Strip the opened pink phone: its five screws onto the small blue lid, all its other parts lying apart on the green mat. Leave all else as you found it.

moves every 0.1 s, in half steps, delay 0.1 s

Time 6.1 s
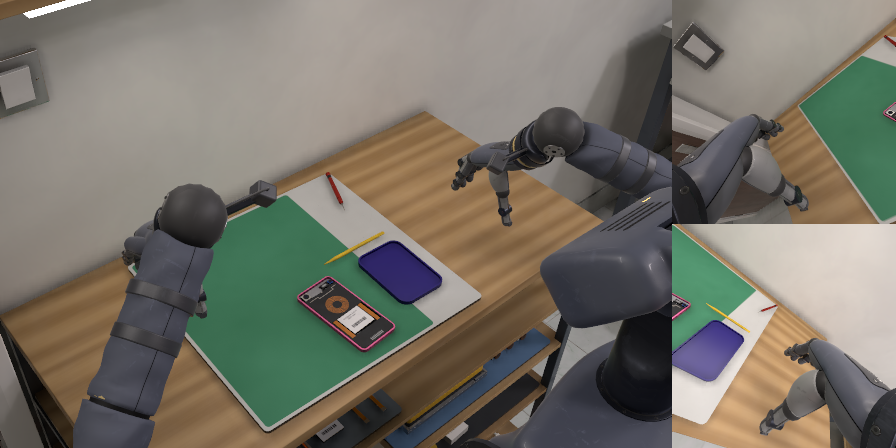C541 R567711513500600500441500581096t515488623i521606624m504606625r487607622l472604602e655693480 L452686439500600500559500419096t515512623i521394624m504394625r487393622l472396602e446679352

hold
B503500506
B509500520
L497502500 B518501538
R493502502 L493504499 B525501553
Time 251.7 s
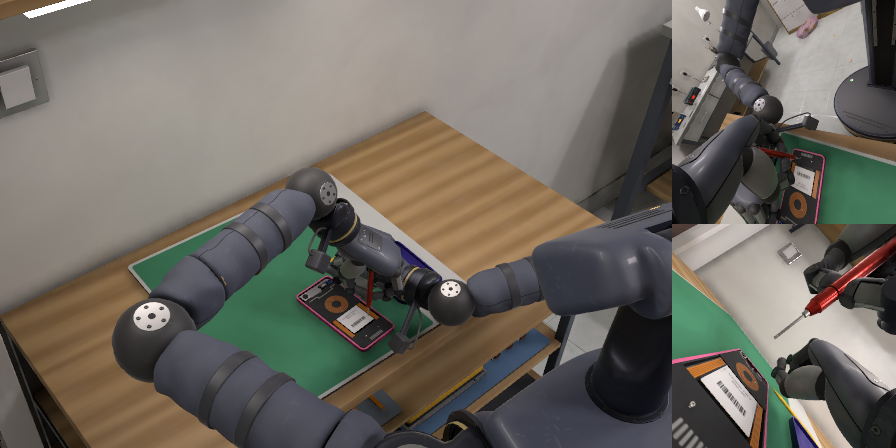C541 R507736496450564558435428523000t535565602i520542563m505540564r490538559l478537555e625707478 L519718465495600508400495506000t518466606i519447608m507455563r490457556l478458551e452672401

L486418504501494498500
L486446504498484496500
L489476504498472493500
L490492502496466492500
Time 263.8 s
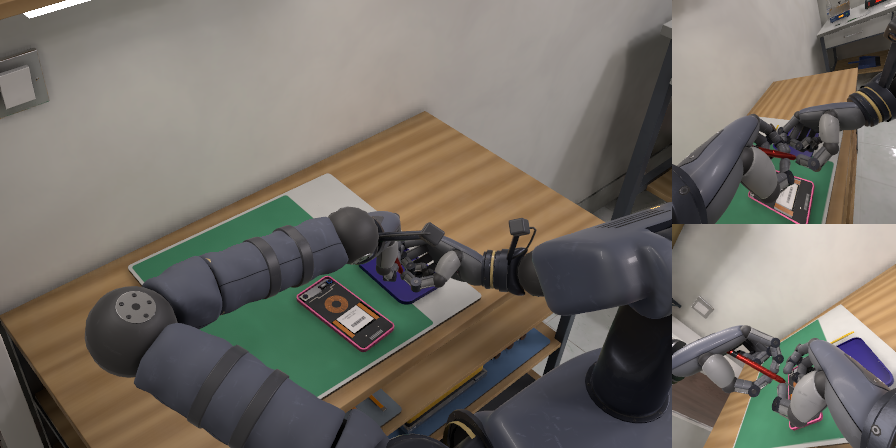C541 R528713470410522463462500592006t517532606i518563608m507543574r491540565l479539559e660714467 L527710472524597510486514402000t517466607i519448608m507456564r489457557l478458552e450657391

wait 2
Rt500505500i500495500
hold
Rt500504500i500495500
Rt500497500i500495500
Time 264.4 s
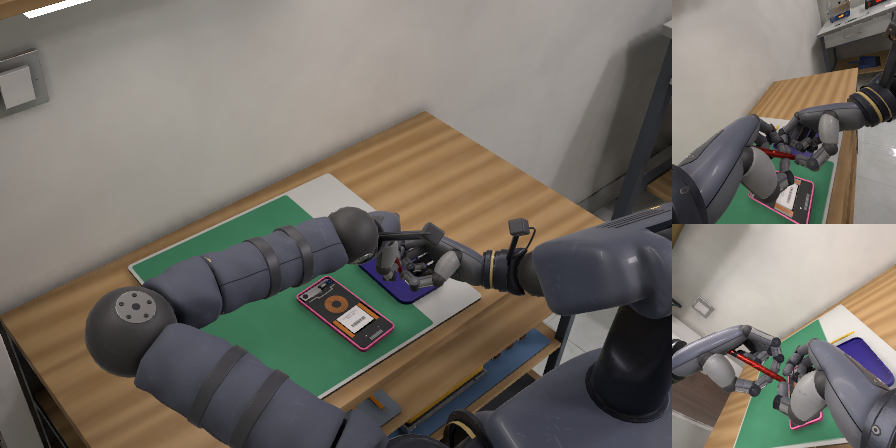C541 R528713470410522463462500592001t517535607i518559608m507543574r491540565l479539559e660714467 L527710472524597510486514402000t517466607i519447609m507456564r489457557l478458552e450657391

Ri500495500 Lt500498498i500503497
Ri500495500 Lm500500501r500501501l501501501
Rt500500499i500499500 Lt501497498i501504497
Rt501505498i501497498m500500499r499501500 Lt501496498
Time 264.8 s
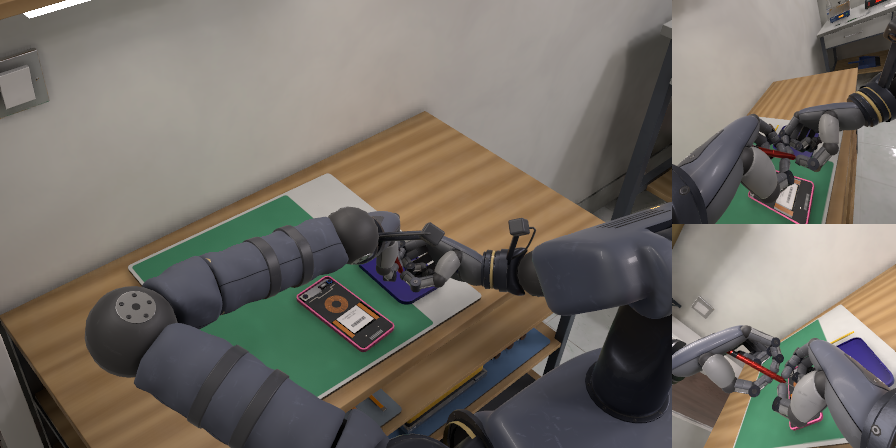C541 R528713471410522463462500592002t517532607i519554608m507543574r491540565l479539559e660714467 L527710471524597510486514402000t517466607i519447608m507456564r490458557l478459552e450657391

Rt501510496i501493495m500500497r500501498l500500498 Li501505498
Rt501513494i502490493r500500497l501500497 Lt500497498i500504498m500500499r500499499l500499499
Rt501509496i502493495m500500497r500500497 Lm499500500r500499500l500499500
Rt501509496i502492496m500500497r500500497l501501498 Lm500500501r500500501l500500501
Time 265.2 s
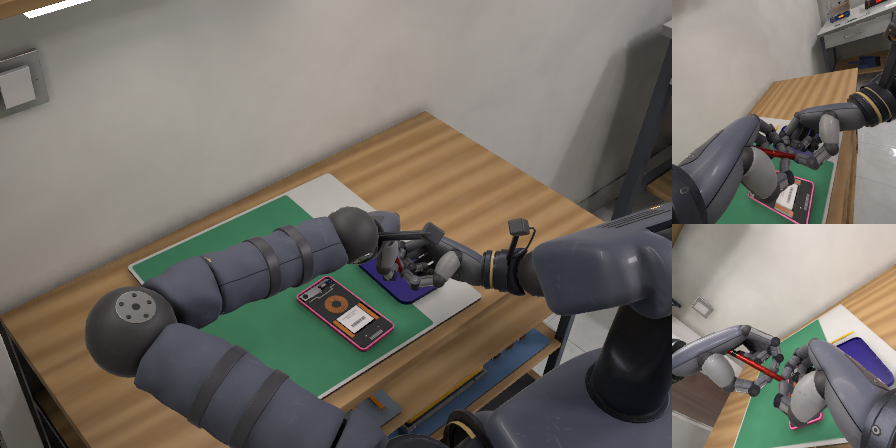C541 R528713470410522463462500592000t518536605i520553607m507543571r490540563l479539557e660714467 L527710472524596510486514402000t517466607i519447608m507456565r490458558l478459552e450657391

Ri501491495m500500497r500500497l501500498
Rt501510495i498489493m500500497l500500498 Lm500500502
Rt502509495i498492495m500500497r500500497l500500498 Lt501497499i501503499m500500501
Ri501493496m500500497l500500498 Lt501497499m500500499
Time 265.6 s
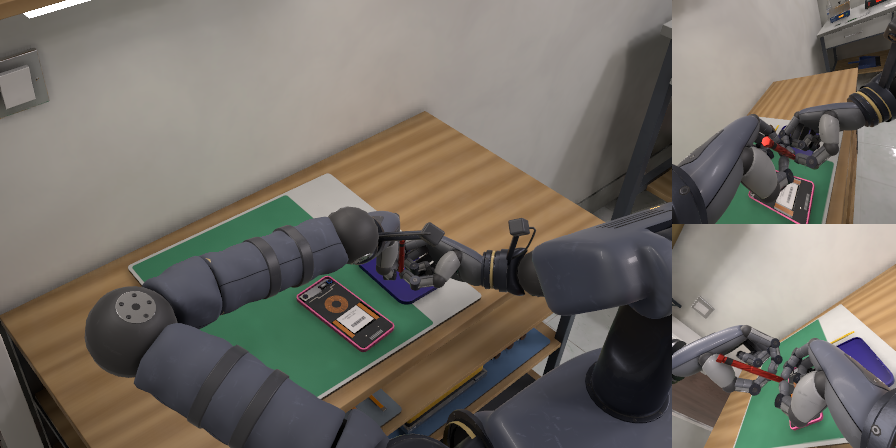C541 R528713470410522463462500592000t516536606i520551607m507543568r490540560l479540555e660714467 L527710472524597510486514402000t517463605i520450606m507456566r490458559l478459553e450657391

Rm500500497r500501497l500501498 Lt501496499i501503499r500500499l501500499
Rt503510495l500501498 Li500502499m500500498r500499498
Ri502492496m500501498 Lt500498500i499501500m500500499r500500499
Rr499501499l500501499 Lm500500501
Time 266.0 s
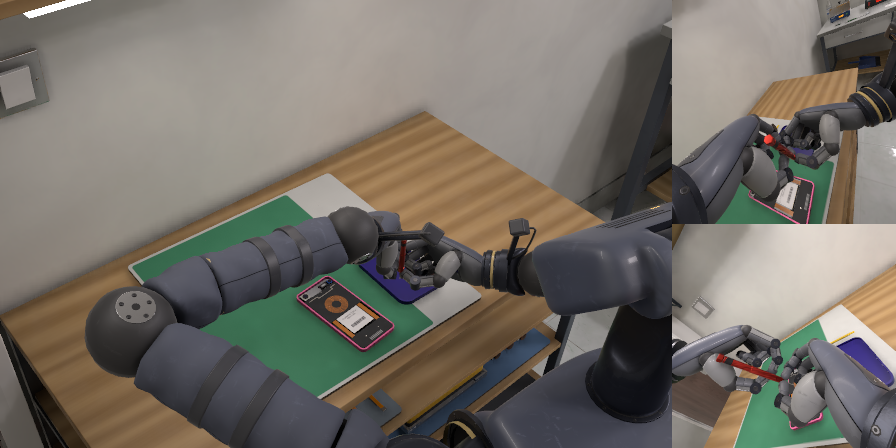C541 R528713470410522463462500592000t517536606i519551607m507543564r491541557l479541552e660714467 L527710472524597510486514402000t518462605i520451607m507456565r490458558l479459553e450657391

Rt503511494i502492495l500501499 L500500500r500501501l500500501
Ri502492495m500501499r499501499 L497496500t501500500i500499500m500500502r500500502
Rt502512493r500502499 L492492501t500505501i499491501m500502504r500500502l500500503
Ri502491495 L487488503t500508501i498485500m500502505r500501506l500501504
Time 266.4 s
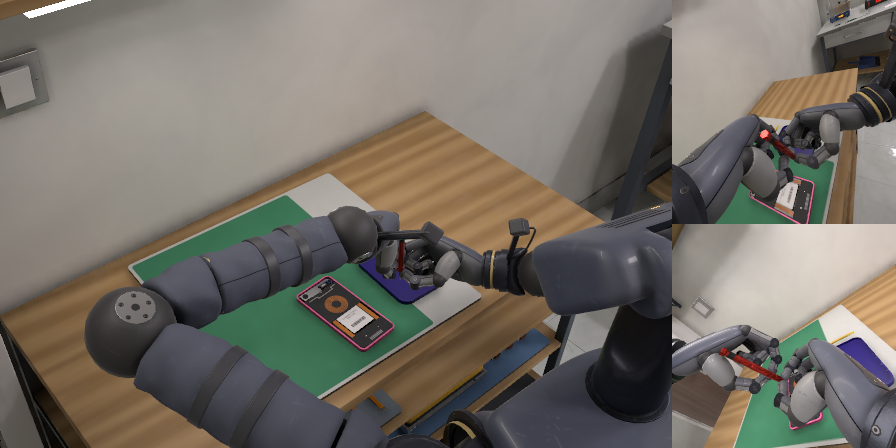C541 R528713470410522463462500592000t518536606i519551607m507545563r490542556l478542551e660714467 L527709472524596510486514402000t517462606i519449607m507456566r490458559l478459553e450657391

L487488500502500501500t500510501i498485500m500500507l500500503
Ri502491494 L491490498506498502500r500501504l500500502
Rt502513492 L497492495512498505500r500500502l500500502
L501494493513498506500r500500502
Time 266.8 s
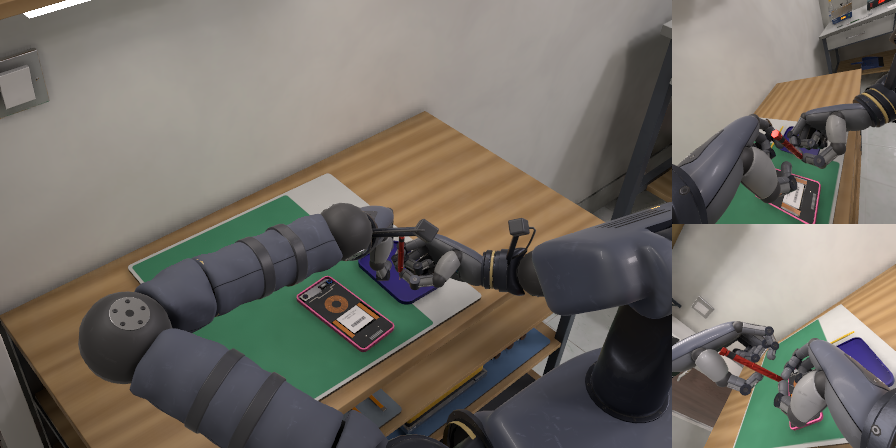C541 R528713470410522463462500592000t518536606i519551607m507545563r490543556l478542551e660714467 L525707472523596514487517402012t517472607i517434608m507457573r490459564l478459557e449657389

Ri502490494 L505494491513498506500
L506494492513498506500l501501501
L505496494513496506500
L506496492512496505500
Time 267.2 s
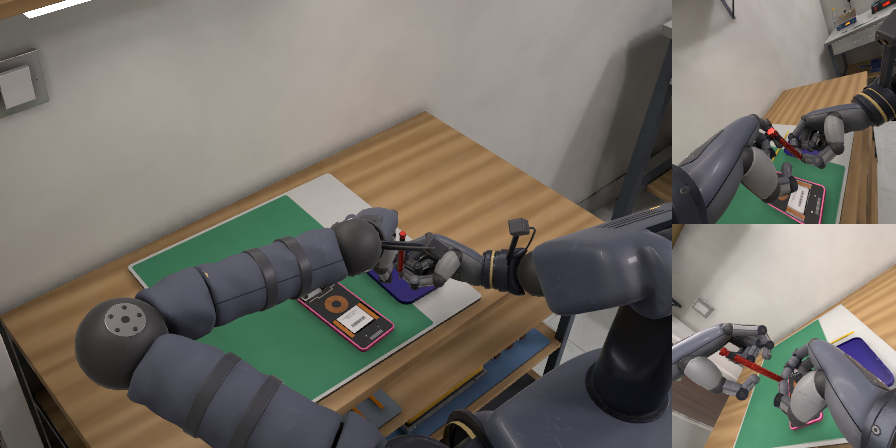C541 R528713470410522463462500592000t518536606i519551607m507545563r490543556l478542551e660714467 L525706470518595524487526404013t518473607i517433608m507456574r490459566l478460559e448657388

L509494492512498505500
L514496493
L519498495e507494514
L518500497500500500500e511488515
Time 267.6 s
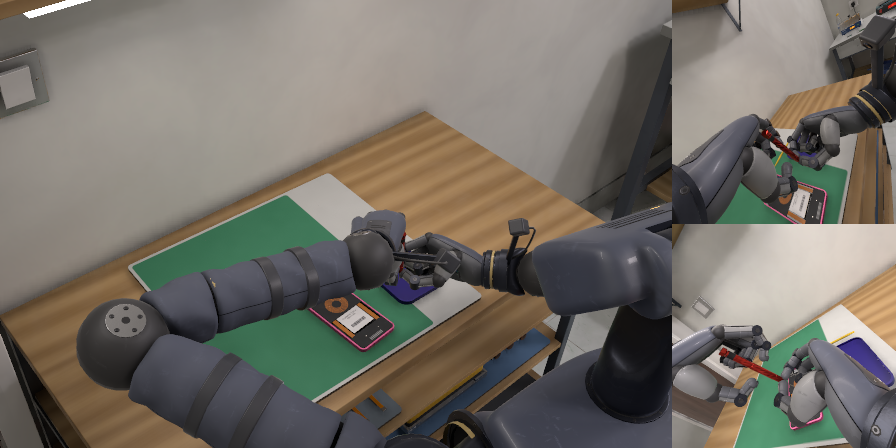C541 R528713470410522463462500592000t518536606i520551607m507545563r490543556l478542551e660714467 L528705469515594530488532406013t518473607i517433608m507456574r490459566l479461559e448658389

L514500499
L508500499
hold
L501500498m499500501
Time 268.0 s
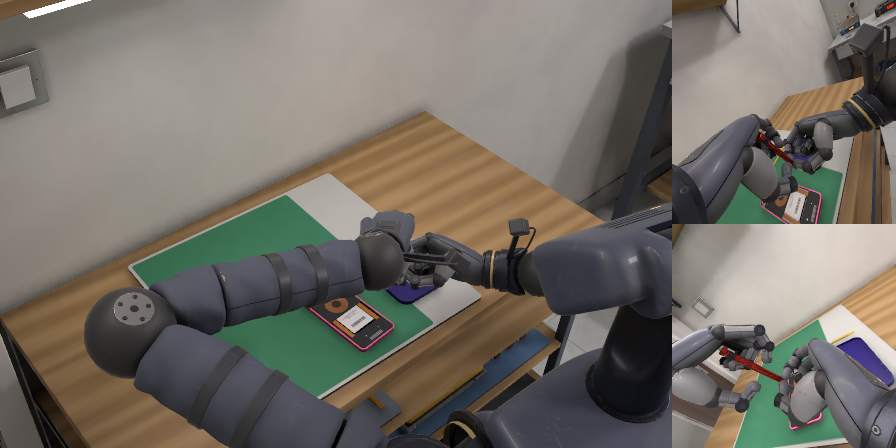C541 R528713470410522463462500592000t517536606i520551607m507545563r490543556l478542551e660714467 L530705469515594531488532406013t518473607i517433608m507456574r490459566l479461559e450657391

hold
hold
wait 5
Lm501500500
Rt503514491
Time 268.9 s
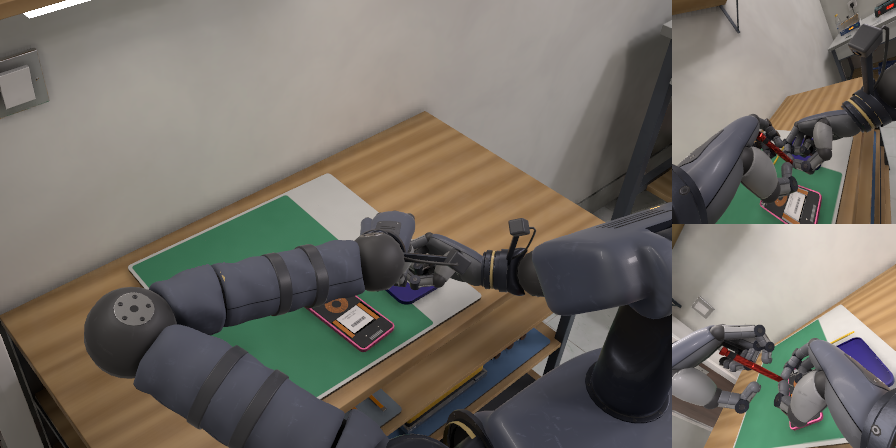C541 R528713470410522463462500592000t517536606i520551607m507545563r490543556l478542551e660714467 L530705469515594530488532406013t518473607i517433608m506456574r490459566l479461559e450657391

hold
Rt503515491i502490494
hold
hold
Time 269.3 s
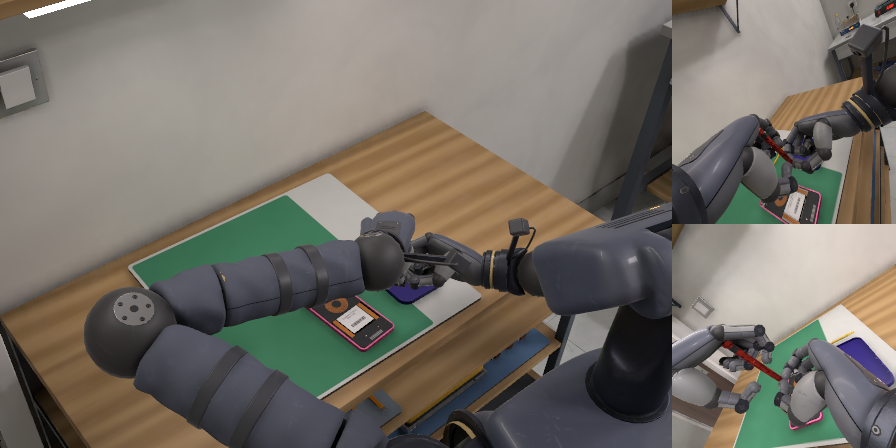C541 R528713470410522463462500592000t518537605i520550607m507545563r490543556l478542551e660714467 L530705469515594530488532406013t518473607i517433608m507456574r490459566l479461559e450657391

L500500500500500503500t500495500i501505500
L500500500501498506500
L501500498502498507500i501505500
L501500498502498507500t500498500i500499500
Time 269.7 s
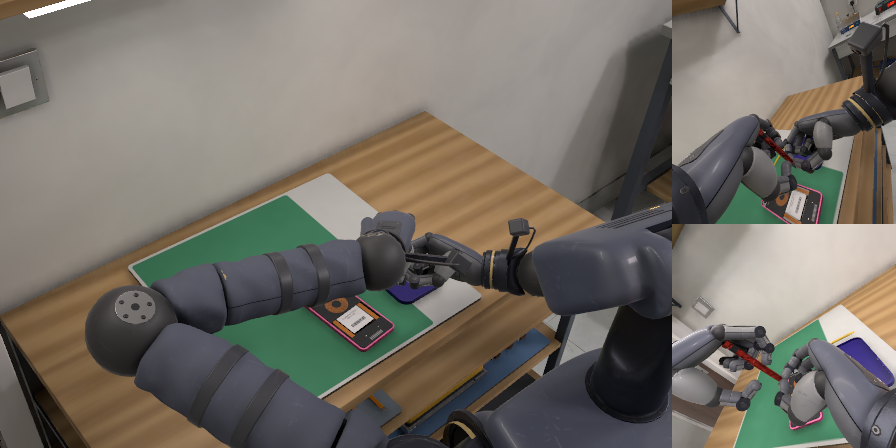C541 R528713470410522463462500592000t518538606i519550607m507545563r490543556l478542551e660714467 L530705469513594531488532406008t518470607i518436608m507456574r490459566l479461559e450656392

L500500500501498506500
L500500500501498506500t500498500
Lt500498500
Lt500497500
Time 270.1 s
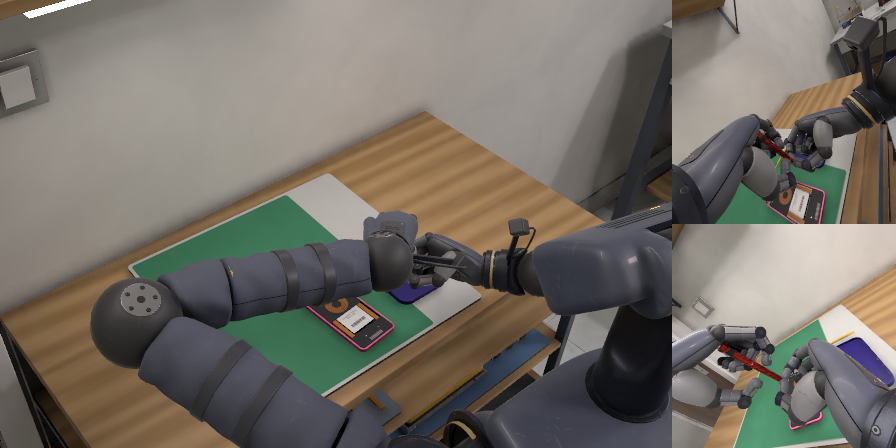C541 R528713470410522463462500592000t517538605i519550607m507545563r490543556l478542551e660714467 L530705469508594532488533406006t518467607i518435608m507456574r490459566l479461559e451655393

Rt503514492i502490496
Rt503511494i501493498m500500501 Lt500498500
Rt503508496i501496499m500500502r500499501l500499501
Rt502504498i500498499m500499503r500499503l501499502
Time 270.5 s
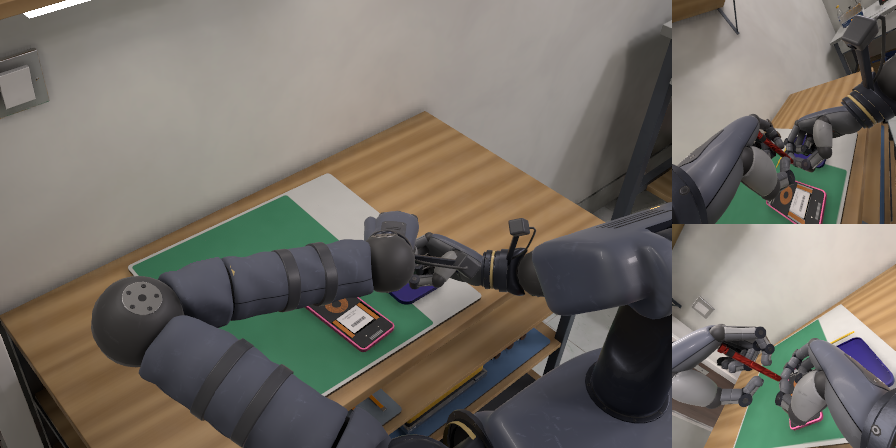C541 R528713470410522463462500592000t517538606i519550608m507545563r490543556l478542551e660714467 L530705469508594532488533406004t518465607i518435608m507456574r490459566l479461559e452655393

Rt502504497m500499504r500499504l501499503 Lt500499500
hold
Rm500500503r500499503l500499503 Lt500502499i500502499m499500499r500500499
Rm500500503 Lm500500498r500500498l500500499
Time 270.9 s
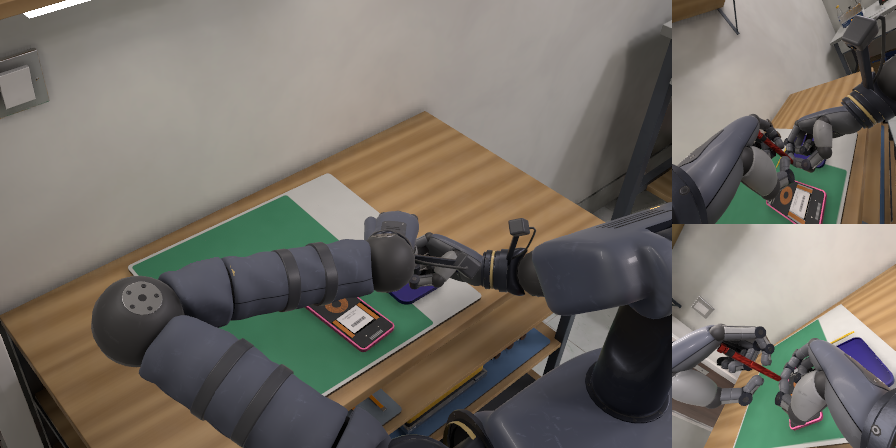C541 R528713470410522463462500592000t517538606i519550608m507544567r490542559l479541554e660714467 L530705469508594532488533406003t518464607i518435608m507456574r490459566l479461559e452655393

Lm500500497r500500497l500500498
Rr500500501 Lm500500497
Lr500500498
Ll500500499
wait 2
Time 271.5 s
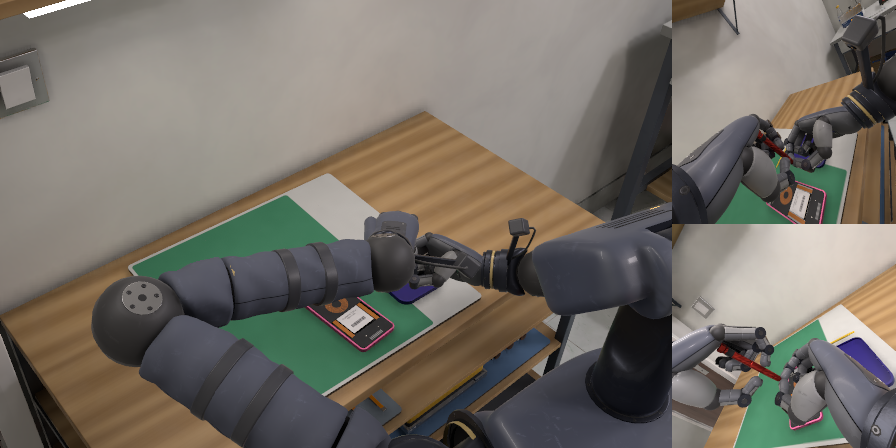C541 R528713470410522463462500592000t517538606i519550608m507544569r490541562l478540556e660714467 L530705469508594532488533406004t518466606i518437607m506456571r490460563l478461557e452655393

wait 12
Lt500501501i500500501m500500503r500500502l501500502
Lt500497501i500504501m500500504r500500503l501500503
Lr500500503
Lt500497500i501505500
Li500499500
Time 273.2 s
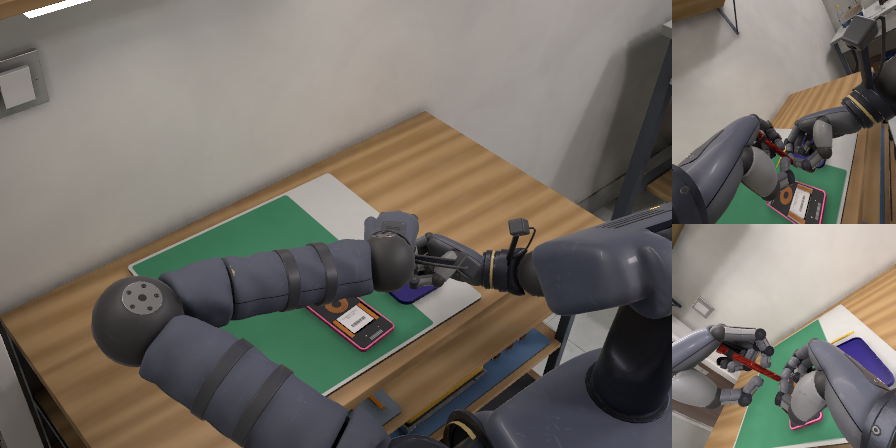C541 R528713470410522463462500592000t517538606i519550608m507544569r490541562l478540556e660714467 L530705469508594532488533406001t518464607i518439608m506457574r490460565l479461559e452655393

hold
Lt500504499i500501499
Lt500503499i500504499m500500498r500500499l500500499
Lt500502500i500501500m500500499r500501500l500501500
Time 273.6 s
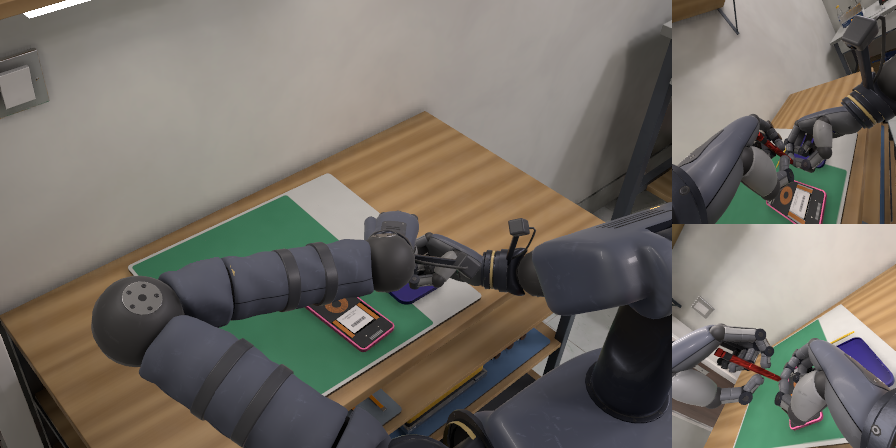C541 R528713470410522463462500592000t517538606i519550608m507544569r490541562l478540556e660714467 L530705469508594532488533406001t518463606i518439608m506456575r490460566l479461559e452655393

Lt500497500m500500501r500500501
Lt500496500m500500501r500500501l500500501
Lt500496500
Lt500500501
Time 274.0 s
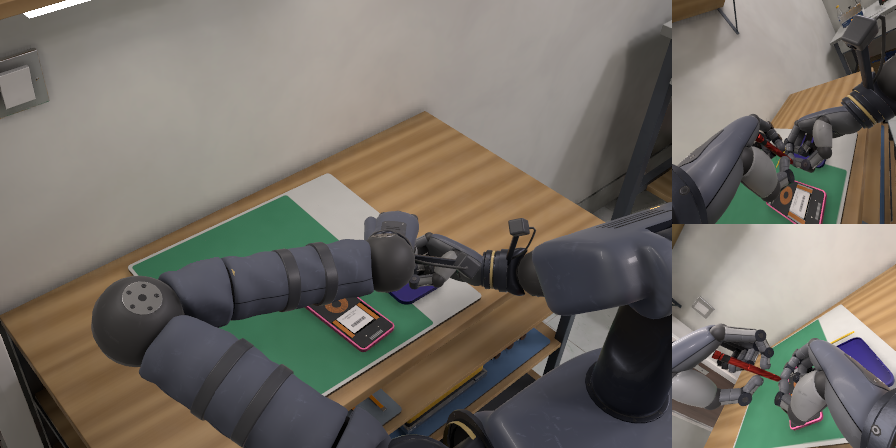C541 R528713470410522463462500592000t518538606i519550608m507544570r490541562l478540556e660714467 L530705469508594532488533406000t518463606i518440608m506456574r490460566l479461560e452655393

Ri501497499 Lt500501499i500502499m500500499r500500499l500500499
Rm499500499r500500499 Lm500500498r500500497l500500498
Rl501501499 Lt500501499m500500497
Ri500497498m500500498r500500498 Ll500499498
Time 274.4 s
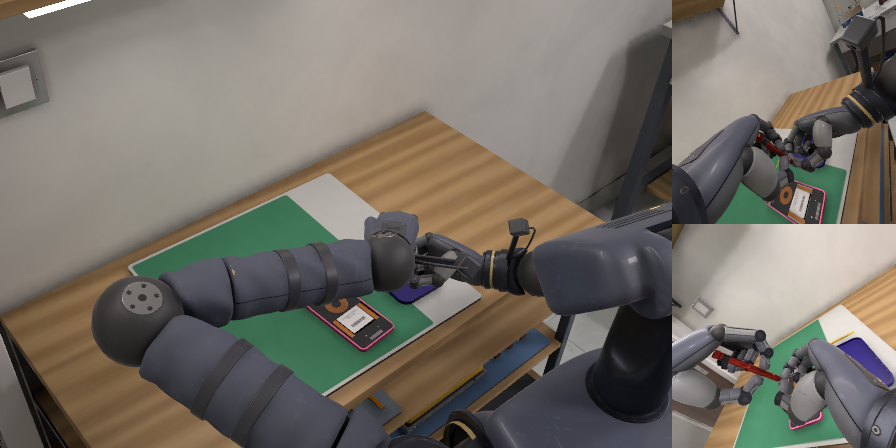C541 R528713470410522463462500592000t518538606i520550608m507544569r490541562l478540556e660714467 L530705469508594532488533406000t518463606i518441608m506456573r490460565l479461559e452655393

Lm500500498r500499498
hold
hold
Ll501500499
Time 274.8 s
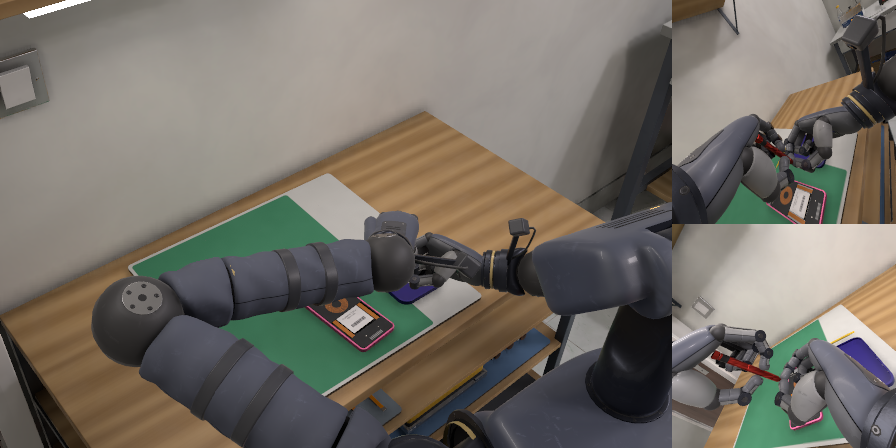C541 R528713470410522463462500592000t517538606i519550608m507544568r490541560l479541555e660714467 L530705469508594532488533406000t517464606i518442607m506456571r490459563l478460557e452655393

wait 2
L500500500500498503500
L502502501
L504504501501498506500
L502506501
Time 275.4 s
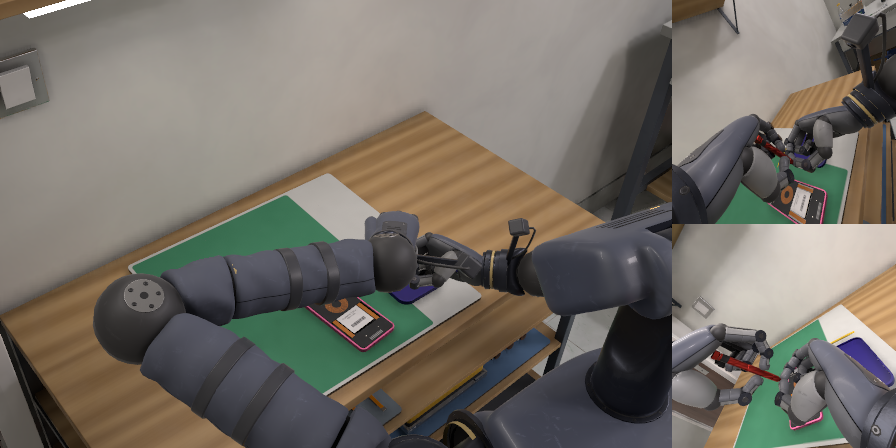C541 R528713470410522463462500592000t517538606i519550608m507544568r490541560l479541555e660714467 L530705469507595532488533406000t518464606i518442607m506456570r490459562l479460556e452655394

Lt500499500
L500504500
hold
hold
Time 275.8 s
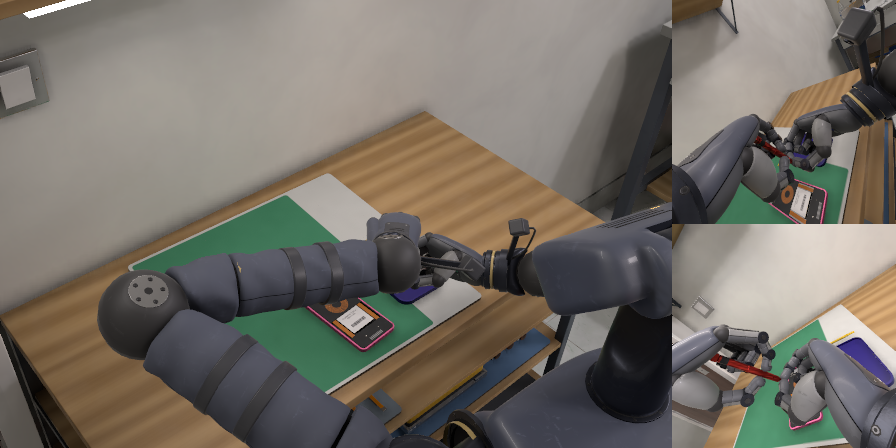C541 R528713470410522463462500592000t517538606i519550608m507544568r490541560l479541555e660714467 L530706469505595532488532406000t518464606i518442607m506456570r490459562l479460556e453655395

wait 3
L500502500
L500504500
hold
hold
